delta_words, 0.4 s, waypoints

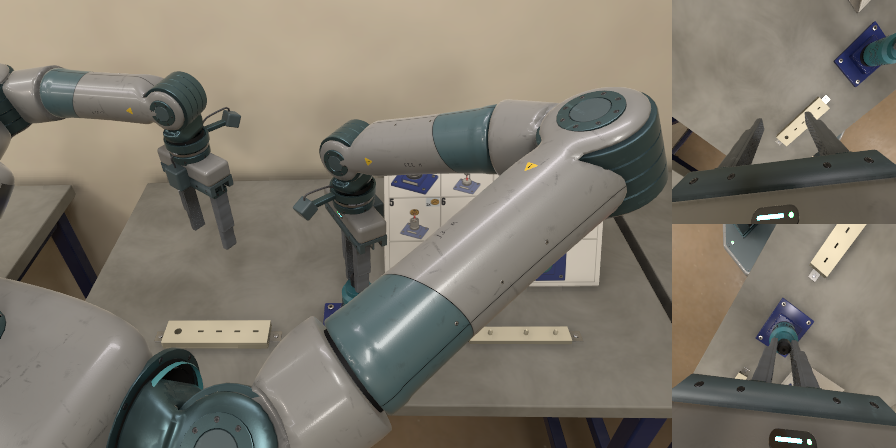R -2 665 634, 0 100 -1, -42 1 91, 24. L -260 616 718, 0 100 0, 77 0 -64, 77. Base. Camera 1654, -4 65 76, 100 6 0

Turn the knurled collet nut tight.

R right 0 tipaway 1 ccw 2 open 12 L right 0 B500500500
